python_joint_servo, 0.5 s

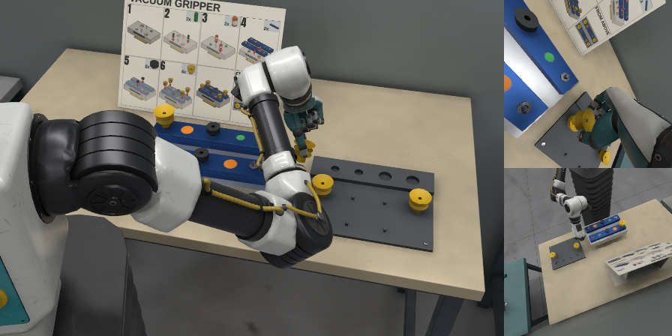R joints 11 44 102 28 -94 9, 412 -495 142, -34 -21 -92, 93 -18 -30, 21, tips 15 21 124, 16 71 125, 7 45 63, -10 43 55, -22 42 50. Torso joints 434. Base. Camera -501 -296 938, 73 -7 -68, -10 -99 -1
arm.servo_j([0.185, 0.771, 1.788, 0.482, -1.642, 0.158])
arm.gripper.move(0.021)
arm.move_thumb(0.015, 0.021, 0.124)
arm.move_index(0.016, 0.071, 0.125)
arm.move_middle(0.007, 0.045, 0.063)
arm.move_ring(-0.010, 0.043, 0.055)
arm.move_little(-0.022, 0.042, 0.050)
torso.move(0.434)
base.move(0.000, 0.000, 0.000)

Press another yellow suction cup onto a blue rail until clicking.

arm.servo_j([0.274, 0.675, 1.906, 0.627, -1.751, -0.096])
arm.gripper.move(0.006)
arm.move_thumb(0.017, 0.042, 0.119)
arm.move_index(0.018, 0.050, 0.119)
arm.move_ring(-0.011, 0.044, 0.055)
arm.move_little(-0.021, 0.041, 0.051)
